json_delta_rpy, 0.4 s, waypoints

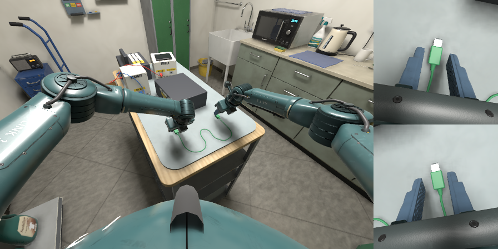R 693 -172 54, 45 22 -86, 45 -89 1, 32. L 579 51 52, 45 22 -87, 46 -89 1, 32. Base. Head 0 45. Camera 111 0 540, 71 0 -71, 0 -100 0

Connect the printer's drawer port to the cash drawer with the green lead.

{"right": {"position": {"x": 3.1, "y": 0.6, "z": -22.8}, "rotation": {"roll": 0.0, "pitch": 0.1, "yaw": 0.0}}, "left": {"position": {"x": 3.4, "y": 1.0, "z": -22.3}, "rotation": {"roll": -0.1, "pitch": -0.1, "yaw": 0.0}}, "base": {"forward": 0.0, "left": 0.1, "turn_left": 0.0}}
